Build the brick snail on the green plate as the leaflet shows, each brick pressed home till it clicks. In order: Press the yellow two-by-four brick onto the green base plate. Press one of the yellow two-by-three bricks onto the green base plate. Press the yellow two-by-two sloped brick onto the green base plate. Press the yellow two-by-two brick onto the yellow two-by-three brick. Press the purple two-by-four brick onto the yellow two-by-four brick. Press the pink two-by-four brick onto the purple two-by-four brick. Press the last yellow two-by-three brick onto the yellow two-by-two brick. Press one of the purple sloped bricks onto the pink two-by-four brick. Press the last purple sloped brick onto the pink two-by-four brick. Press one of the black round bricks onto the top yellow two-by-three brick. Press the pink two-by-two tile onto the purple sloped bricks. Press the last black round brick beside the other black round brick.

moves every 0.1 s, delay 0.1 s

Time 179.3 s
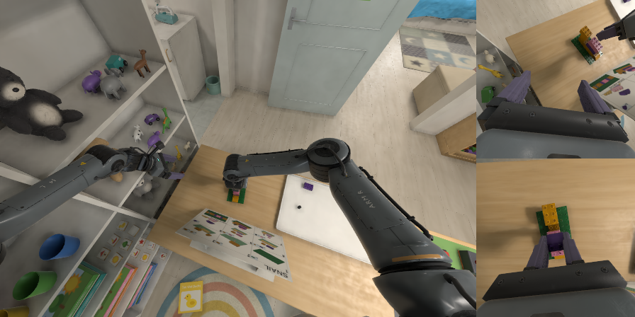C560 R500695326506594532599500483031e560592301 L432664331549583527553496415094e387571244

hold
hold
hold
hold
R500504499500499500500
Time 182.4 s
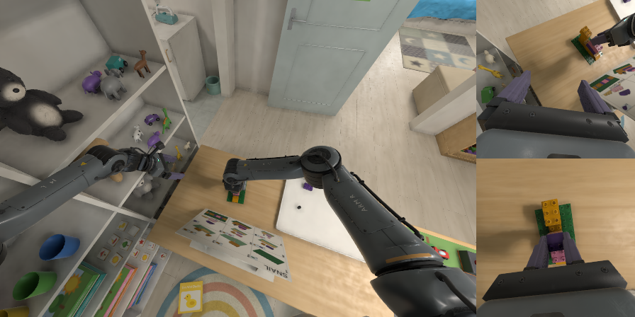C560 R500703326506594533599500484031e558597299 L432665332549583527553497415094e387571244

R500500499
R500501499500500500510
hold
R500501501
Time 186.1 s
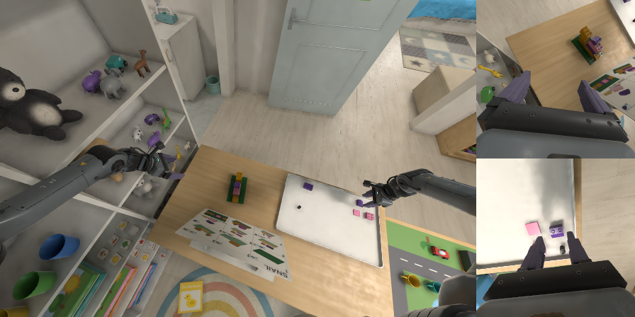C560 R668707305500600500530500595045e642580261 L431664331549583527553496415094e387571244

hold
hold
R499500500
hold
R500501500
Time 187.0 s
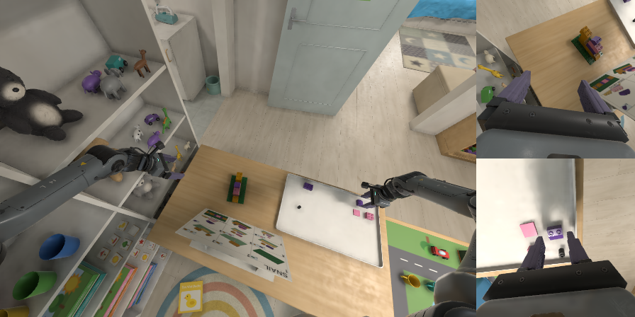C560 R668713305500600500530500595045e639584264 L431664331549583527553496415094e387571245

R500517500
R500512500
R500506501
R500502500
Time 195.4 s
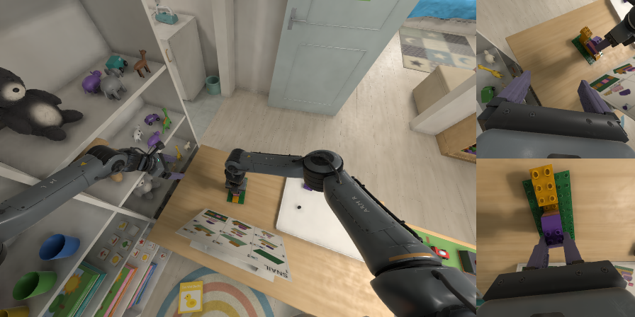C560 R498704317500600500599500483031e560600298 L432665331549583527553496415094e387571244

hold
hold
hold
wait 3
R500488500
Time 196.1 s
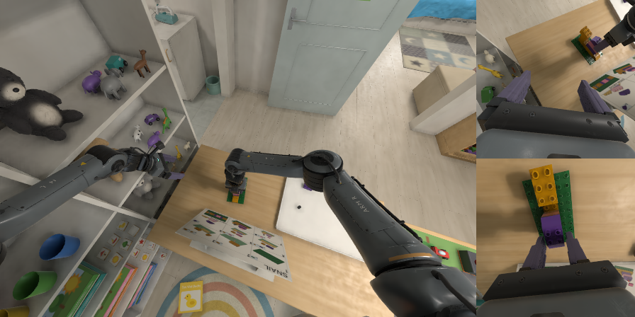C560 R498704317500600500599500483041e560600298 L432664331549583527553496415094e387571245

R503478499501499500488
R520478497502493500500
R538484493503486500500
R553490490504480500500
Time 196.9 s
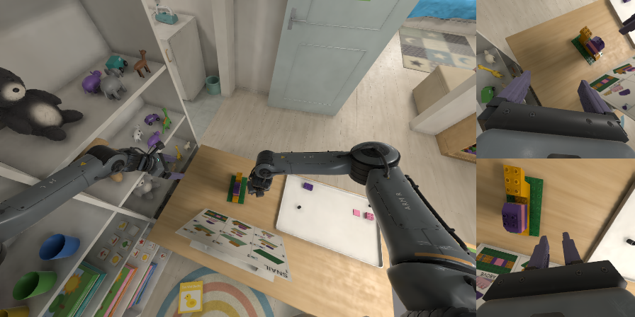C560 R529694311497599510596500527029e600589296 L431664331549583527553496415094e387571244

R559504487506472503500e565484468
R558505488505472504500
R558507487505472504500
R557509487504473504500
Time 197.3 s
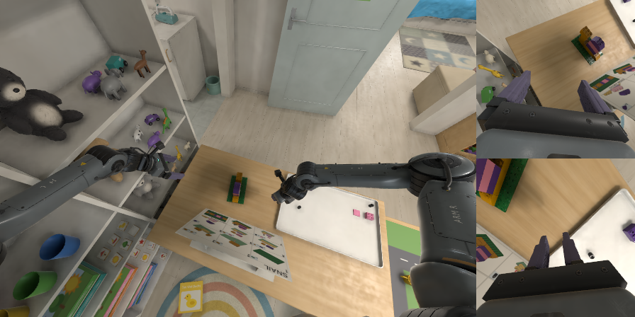C560 R555695306487598516577500564029e628583279 L432665331549583527553496415094e387571244

R555512487504475504500
R548514489503479504500
R540515490502483504500
R526515494502489503500
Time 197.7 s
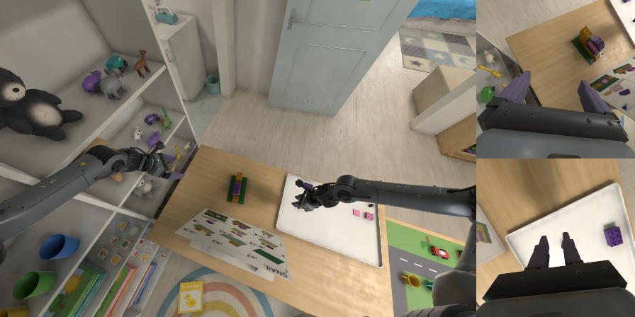C560 R578701301476596514550500586029e641579264 L432665331549583527553496415094e387571244

R514514496501494501500
R505509499
hold
R500501500
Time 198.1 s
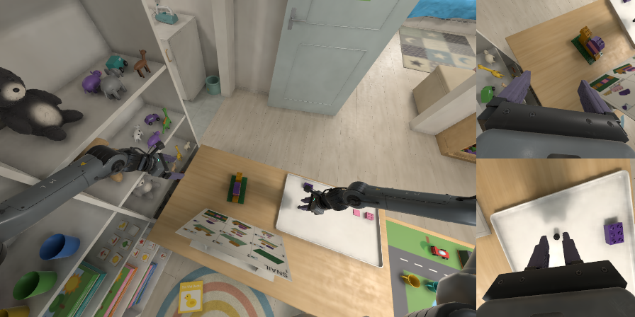C560 R583706300473595513543500590029e641580263 L431665331549583527553496415094e387571245

hold
hold
hold
R500508500
R499516499
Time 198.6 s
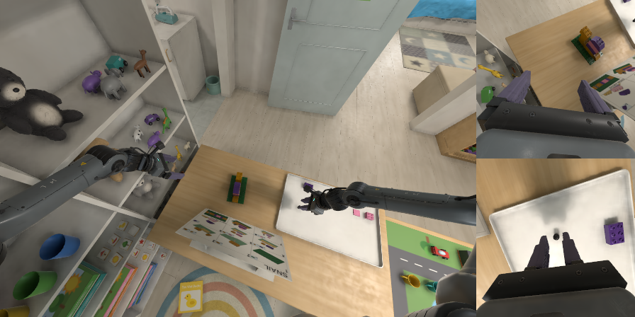C560 R583706300473595513543500590029e640581264 L432665331549583527553496415094e387571245

R499520499
R500520499
R500517500
R500512500
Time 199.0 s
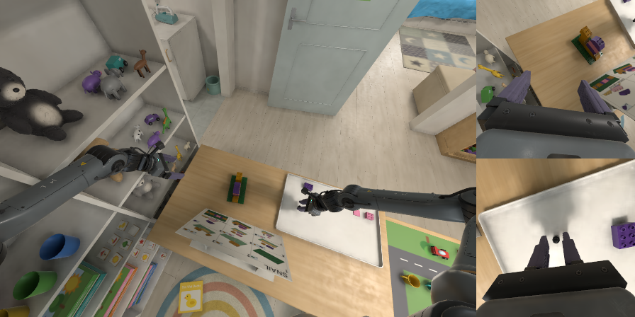C560 R583714299473595513543500590029e638585267 L432665331549583527553496415094e387571245

R500506499
R501502500
hold
hold
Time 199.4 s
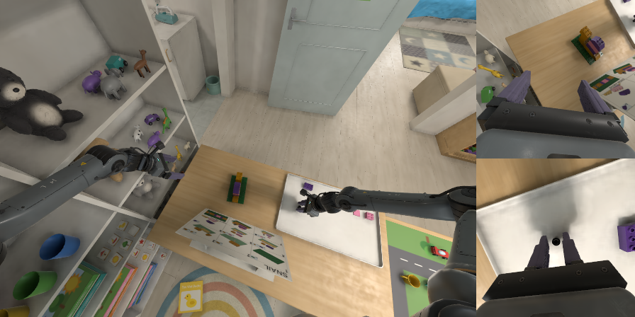C560 R583717299473595513543500590029e636587268 L432665331549583527553496415094e387571245

R499500500500500500471
hold
R500500500
hold
hold
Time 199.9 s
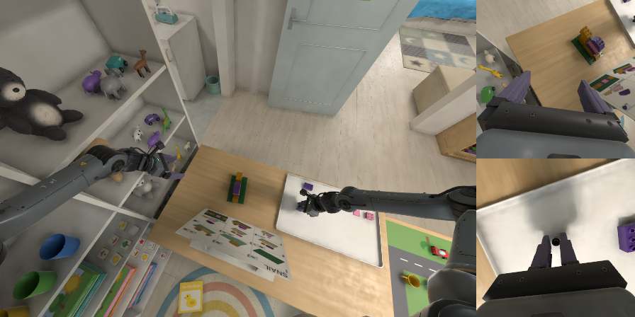C560 R583717299473595513543500590015e636587268 L432665331549583527553496415094e387571245

hold
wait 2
R500487500
R498474501
R488466507500498500500
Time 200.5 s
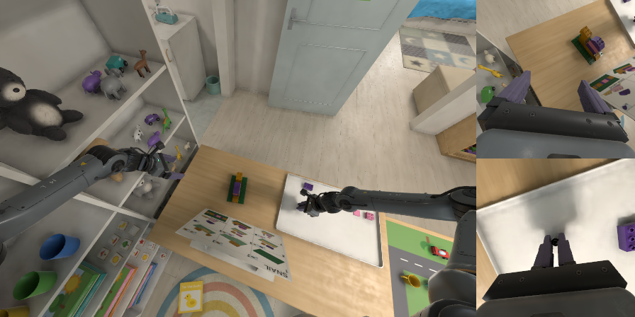C560 R583713299473595513543500590014e639584265 L431665331549583527553496415094e387571245

R472464514500496500500
R457468521499496500500
R448475526499495500500
R443481528500494500500
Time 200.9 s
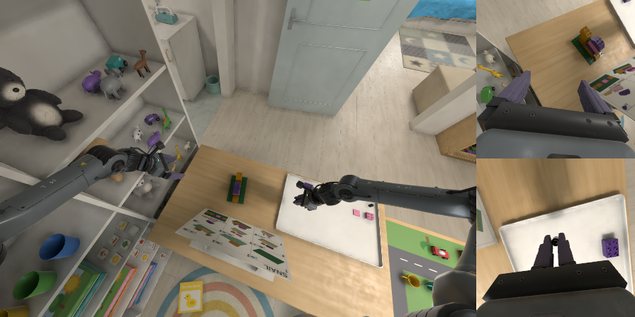C560 R569699306472595512538500592014e635582272 L432665331549583527553496415094e387571245

R442485528500494500500
R442489528500495500500
R442491528500495500500
R441492528500494500500e451502534
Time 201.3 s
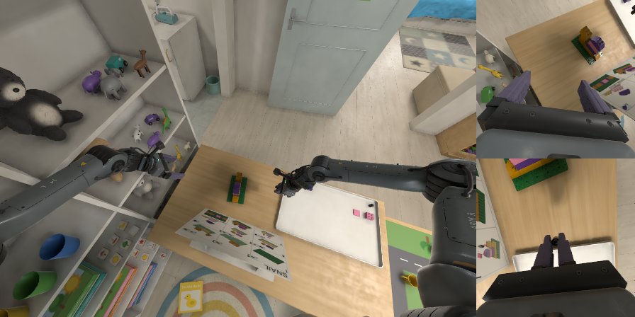C560 R544693318471595509530500595014e617584288 L432665331549583527553496415094e387571245

R441494529500494500500
R442497529500494500500
R443499528500495500500
R448502525501496500500
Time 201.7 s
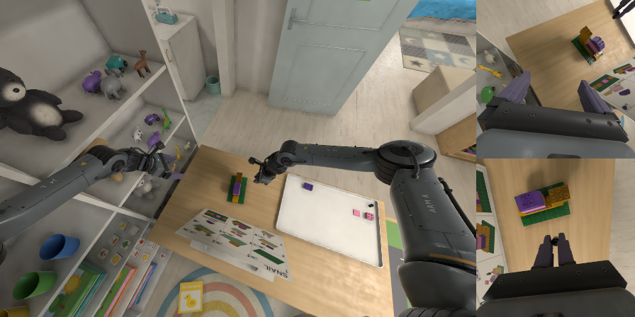C560 R518691330471595506521501598014e593586299 L432665331549583527553496415094e387571245

R455505521501496500500
R470509514
R483510509
R493507504
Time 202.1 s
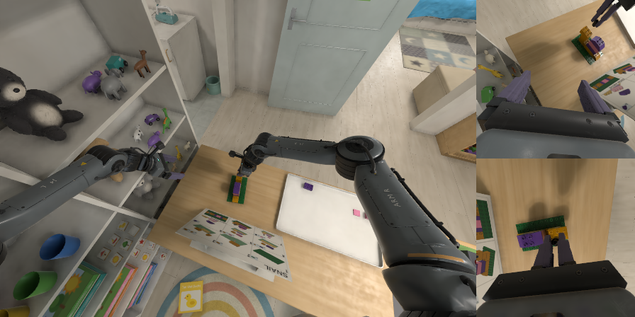C560 R501694338470595505517500599014e576590302 L431665331549583527553497415094e387571245

R498503502
R500501501
hold
hold
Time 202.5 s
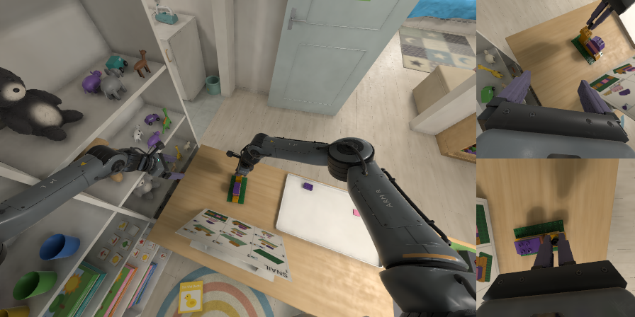C560 R500695339470595505517500599014e575590302 L432665331549583527553496415094e387571245

hold
R500504500
R500507499
R500509499
R500509500
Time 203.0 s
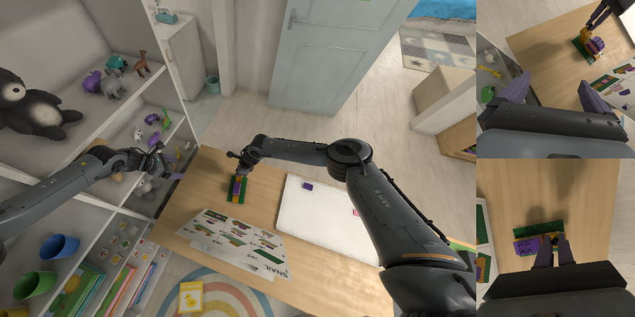C560 R500697339470595505517500598014e574592301 L431665331549583527553496415094e387571245

R500508500
R500506500
R500504500
R500502500
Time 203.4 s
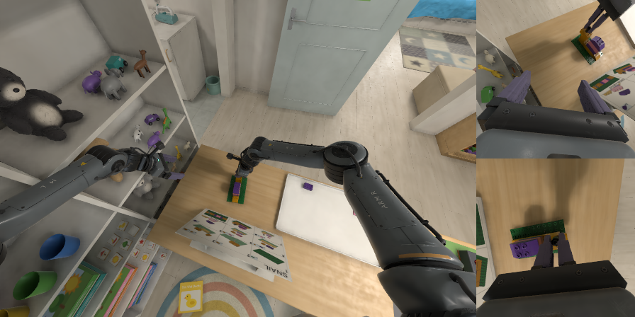C560 R500700339470595505517500598014e573593301 L432665331549583527553496415094e387571245

hold
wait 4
R500501500
R500502500
R500503500
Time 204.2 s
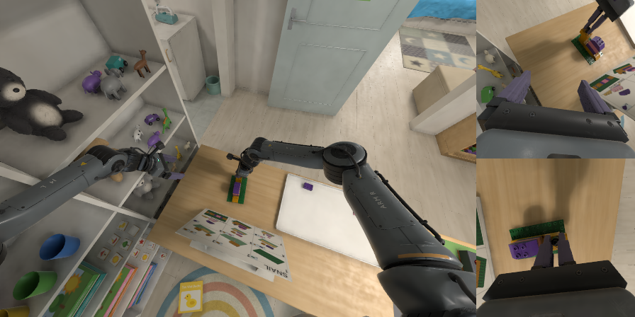C560 R500701339470595505517500598014e572594301 L432665331549583527553496415094e387571245

R500503500
R500504500
R500504499
R500504499
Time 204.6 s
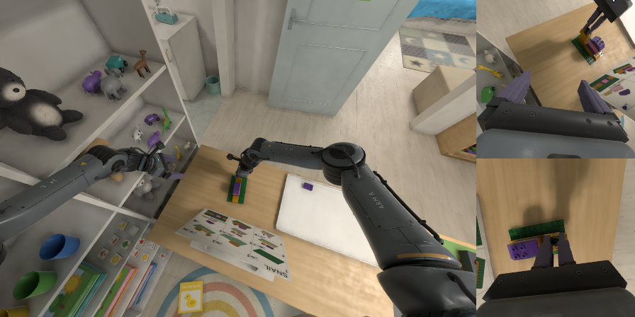C560 R500702339470595505517500598014e572594300 L431665331549583527553496415094e387571245

R500505499
R500506499
R500507499
hold
R501507498
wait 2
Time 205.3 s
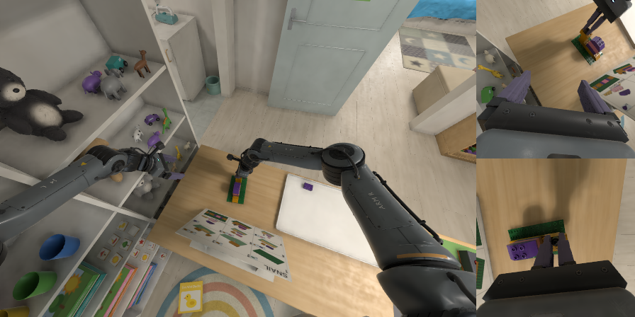C560 R500702339470595505517500599014e572595300 L432665331549583527553496415094e387571244

R500501499500500500500
R500502500500500500511
R500502500
hold
hold
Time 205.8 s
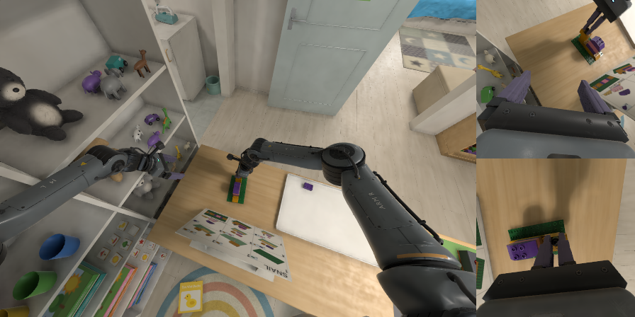C560 R500702339470595505517500599025e572595300 L432665331549583527553496415094e387571245

hold
hold
R500488500500500500520
R504477499
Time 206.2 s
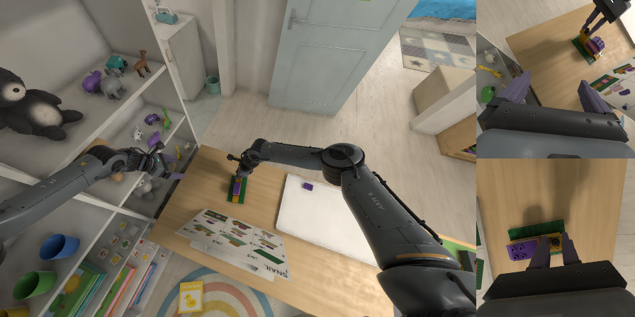C560 R500701339470595505517500599039e573594301 L431665331549583527553496415094e387571245

R522478495500505499500
R543486489499511498500
R556494484499514497500
R560497483499516497500
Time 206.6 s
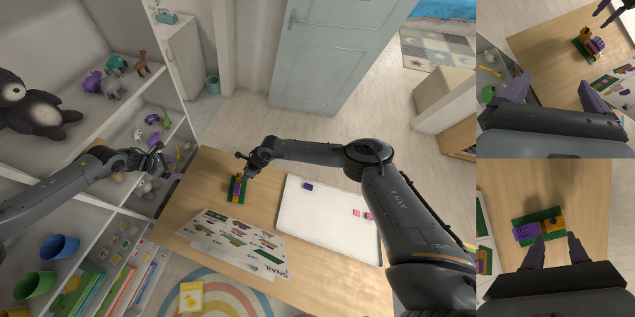C560 R516694335474596509531500595045e591589299 L432665331549583527553496415094e387571244

R561498482498517497500
R562499482498518497500
R562501482498519497500
R563502482498520497500
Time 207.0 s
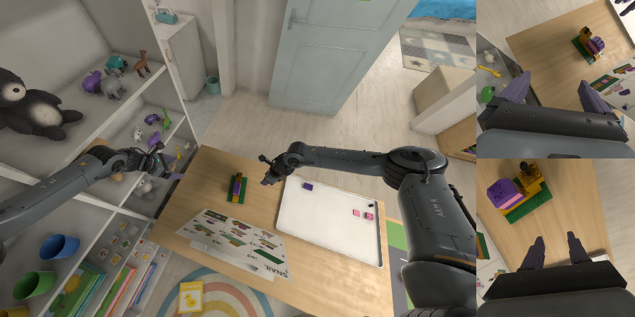C560 R543693327481597513556500583045e613586290 L432665331549583527553496415094e387571245

R562502482498520497500
R562502482497520497500e535490473
R562503482496520497500e532489472
R562503482497520498500e530489470
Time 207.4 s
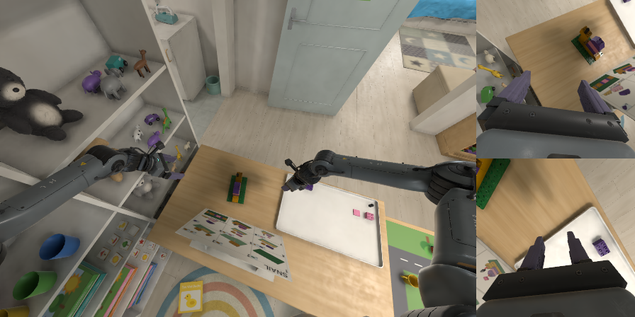C560 R570694320489598514578500562045e629582278 L432664331549583527553496415094e387571244

R562504481497520498500e528489469
R562504481496521498500e526492467
R562504481496521498500e522492469
R562505481496520498500
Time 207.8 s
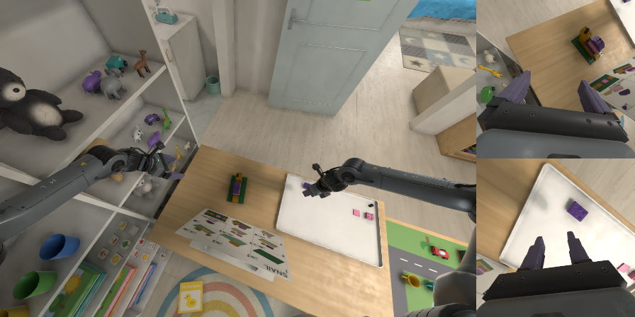C560 R598696311496599511594500535045e641578264 L431665331549583527553497415094e387571245

R561505482497520499500
R561506481497520499500
R561507481496519499500
R561508481496518500500
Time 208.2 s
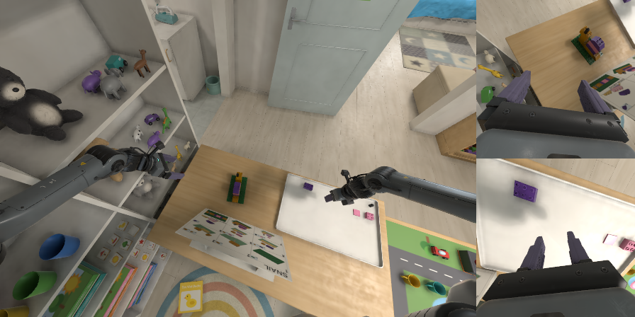C560 R622698304499600507600500509045e646575255 L432664331549583527553496415094e387571244

R561509482497518500500
R559511482497517500500
R552512484498514500500
R543513486498511500500
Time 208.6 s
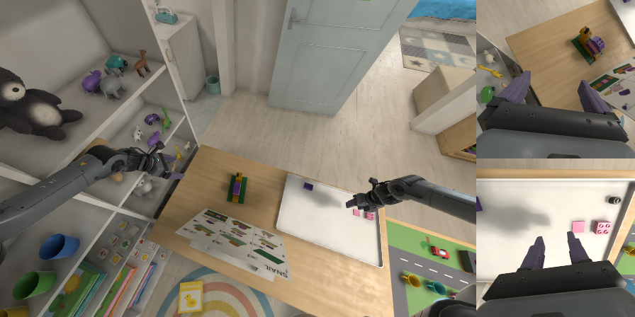C560 R648702296500600501598500482045e648574249 L432664331549583527553496415094e387571244

R529514490499507500500
R516512495499504500500
R507508498
R503504500
